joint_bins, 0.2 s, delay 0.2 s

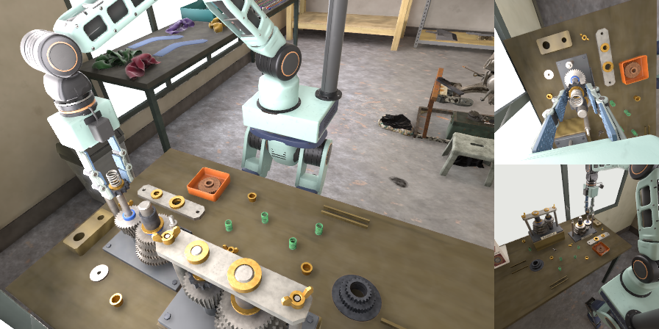R joints 22 37 16 71 -10 74 -97, 599 -125 221, 0 0 -100, -100 -1 0, 45. Torso joints 405. Base. Camera 855 392 649, -64 -42 -64, -50 87 -7

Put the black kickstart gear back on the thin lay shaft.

128 130 128 130 128 125 128 66 128 128 128 128
